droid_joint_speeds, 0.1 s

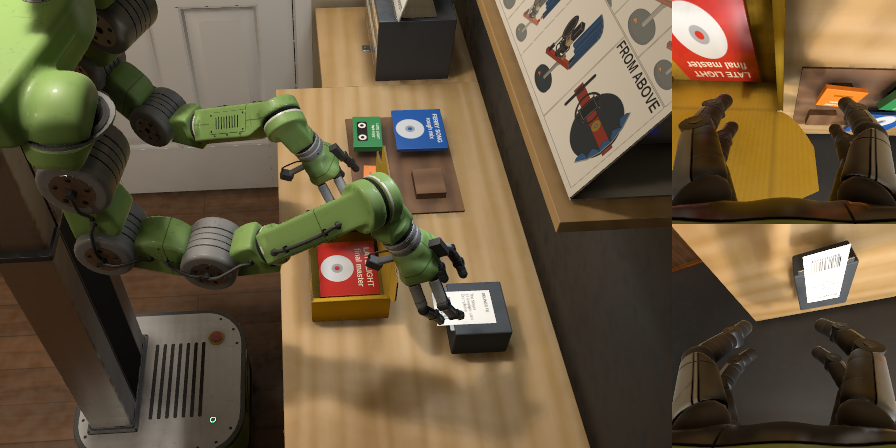R joints 9 1 68 59 140 114 56, 652 -304 232, 56 -14 -82, 24 97 0, 70, tips 18 -43 147, 18 42 147, -18 42 147, -18 -42 147. L joints -27 -35 77 74 133 105 81, 510 43 122, 53 -1 -85, 0 100 0, 119, tips 18 69 148, 18 -66 148, -18 -66 148, -18 67 148. Torso joints 708. Base. Camera 402 -987 1249, 5 64 -77, 100 -7 1

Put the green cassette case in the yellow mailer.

[0.00, -0.02, -0.02, 0.01, 0.02, -0.03, 0.02, 0.45, 0.000, 0.000, 0.000, 0.000, 0.000, 0.000, 0.000, 0.000, 0.000, 0.000, 0.000, 0.000, 0.55, -0.59, -0.02, 0.49, 0.47, -0.48, -0.27, 0.06, 0.000, 0.000, 0.000, 0.000, 0.000, 0.000, 0.000, 0.000, 0.000, 0.000, 0.000, 0.000, 0.012, 0.000, 0.000, 0.00]
